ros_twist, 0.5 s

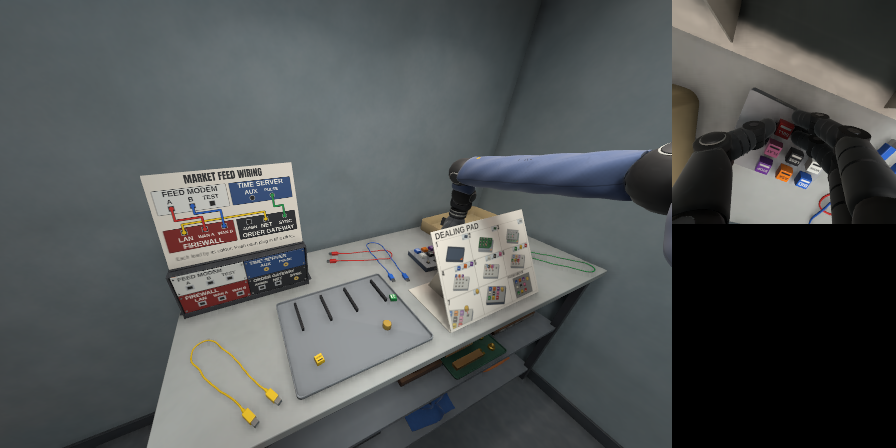R 957 -350 51, 0 2 -100, -74 67 2, 20, tips 0 -22 176, 15 19 177, -15 21 178. Base. Camera 148 5 595, 88 11 -46, 12 -99 0

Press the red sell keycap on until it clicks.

twist: {linear: {x: 0.000, y: -0.001, z: 0.036}, angular: {x: 0.00, y: 0.00, z: 0.00}}
gripper: {position: 0.021}
thumb: {thumb_x: 0.000, thumb_y: -0.003, thumb_z: 0.000}
index: {index_x: 0.000, index_y: 0.000, index_z: 0.000}
middle: {middle_x: 0.000, middle_y: 0.000, middle_z: 0.000}
cmd_vel: {linear: {x: 0.000, y: 0.000}, angular: {z: 0.000}}
